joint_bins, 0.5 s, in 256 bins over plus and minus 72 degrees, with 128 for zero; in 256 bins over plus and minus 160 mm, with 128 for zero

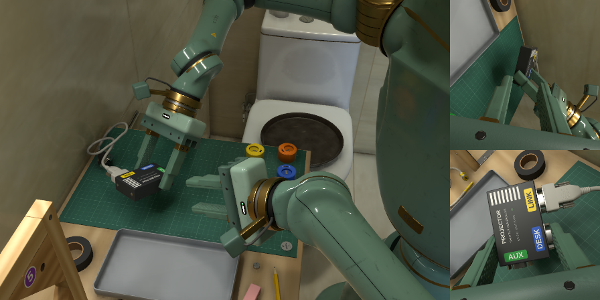R joints 90 67 -88 119 -132 54 29, 556 -242 84, 59 34 -73, 34 -93 -15, 62. L joints 76 22 -71 109 -148 53 -93, 528 -102 153, 44 -79 -43, -3 -49 87, 32. Torso joints 265. Camera 710 353 678, -33 -67 -66, -89 45 0

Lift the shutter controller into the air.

127 134 126 119 203 105 35 120 128 128 128 128 128 128 128 74 128
